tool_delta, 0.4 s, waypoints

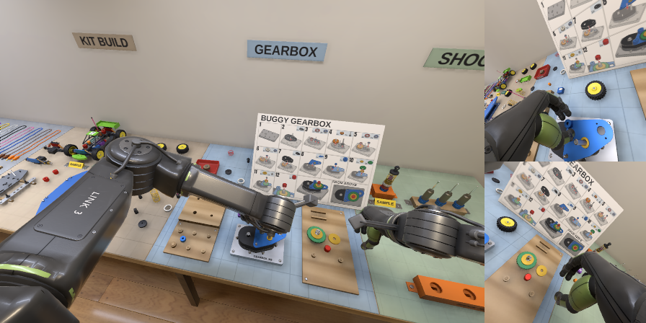R 316 512 291, 0 100 -1, 21 1 98, 30, tips 15 25 124, 24 69 126, 6 69 125, -10 40 66, -21 39 59. L 51 558 358, 2 100 -1, 37 -2 -93, 23, tips 14 -28 124, 24 -66 125, 6 -66 125, -10 -41 62, -22 -39 56. Base. Camera 625, 0 65 76, 100 0 0

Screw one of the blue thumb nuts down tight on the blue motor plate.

R500500500500500500501t500500500i500500500m500500500r500500500l500500500 L498499502501500396501t500500500i500501500m501500500r500500503l500500504 B500500500
